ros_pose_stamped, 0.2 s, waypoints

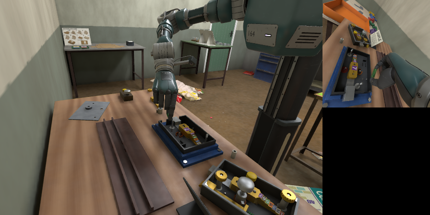R 384 46 89, 2 19 -98, 10 98 19, 19, tips 15 24 125, 15 70 126, 7 45 64, -10 42 58, -22 41 52. Base. Camera 508 532 361, -17 -88 -45, -98 17 4
pose: {position: {x: 0.3838, y: 0.0464, z: 0.0891}, orientation: {x: 0.053, y: 0.994, z: 0.098, w: 0.004}}
gripper: {position: 0.0187}
thumb: {thumb_x: 0.0152, thumb_y: 0.0237, thumb_z: 0.1248}
index: {index_x: 0.0151, index_y: 0.0703, index_z: 0.1255}
middle: {middle_x: 0.0067, middle_y: 0.0445, middle_z: 0.0644}
ring: {ring_x: -0.0104, ring_y: 0.0416, ring_z: 0.0576}
little: {little_x: -0.0218, little_y: 0.0414, little_z: 0.0521}
base: {forward: 0.0000, left: 0.0000, turn_left: 0.000}

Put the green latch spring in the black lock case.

pose: {position: {x: 0.3744, y: 0.0693, z: 0.0791}, orientation: {x: -0.021, y: 0.994, z: 0.108, w: -0.005}}
gripper: {position: 0.0037}
thumb: {thumb_x: 0.0153, thumb_y: 0.0322, thumb_z: 0.1226}
index: {index_x: 0.0161, index_y: 0.0617, index_z: 0.1238}
middle: {middle_x: 0.0067, middle_y: 0.0441, middle_z: 0.0646}
ring: {ring_x: -0.0106, ring_y: 0.0417, ring_z: 0.0575}
little: {little_x: -0.0214, little_y: 0.0414, little_z: 0.0520}
base: {forward: -0.0001, left: -0.0001, turn_left: 0.000}
